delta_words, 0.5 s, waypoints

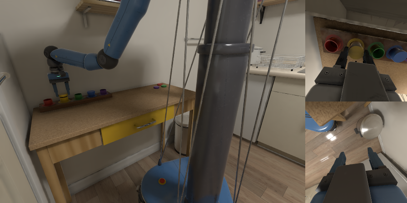R 405 258 1105, -3 99 9, -30 -10 95, 70. L -529 243 796, -4 100 6, 82 0 58, 47. Base. Camera 1078, -1 36 93, 100 2 0

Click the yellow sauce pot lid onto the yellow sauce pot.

R right 0 L down 7 tipaway 0 close 5
